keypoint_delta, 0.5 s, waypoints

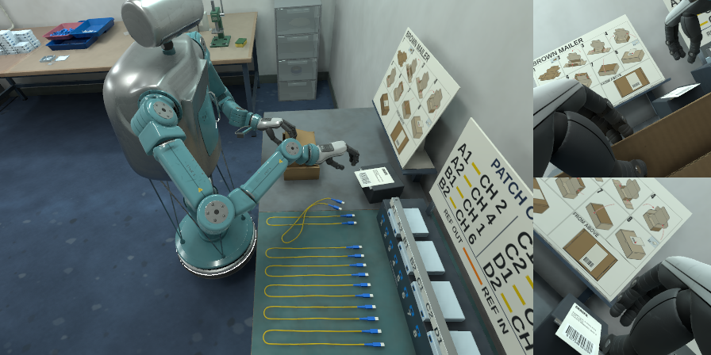R 215 661 660, 55 83 8, 82 -56 12, 22, tips 15 29 124, 21 65 125, 4 65 126. L 34 722 859, 59 73 -35, -78 63 1, 29, tips 16 -25 124, 21 -67 125, 4 -70 125. Base. Camera 1621, -5 73 68, 100 7 0

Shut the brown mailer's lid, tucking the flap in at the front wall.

R500500500497503499504498500t500500500i500501500m500500500 L517488498444518500450545499t500497500i500501500m500502499 B500500500
